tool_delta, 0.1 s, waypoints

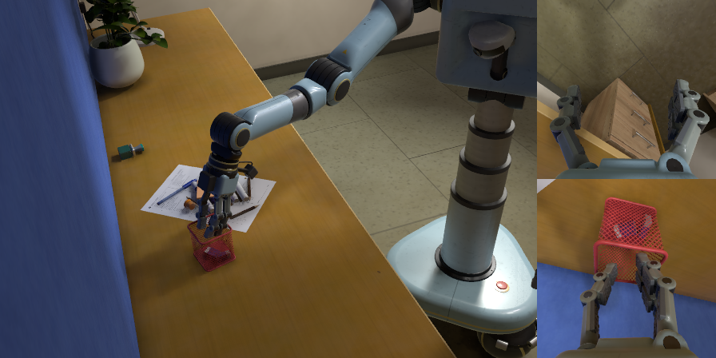R -192 825 928, -31 91 -28, 72 3 -69, 26. L 502 832 697, 2 100 4, 89 0 -46, 104. Camera 914, -4 60 80, 100 7 0

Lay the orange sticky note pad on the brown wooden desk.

R497499489 L500500501500500500500
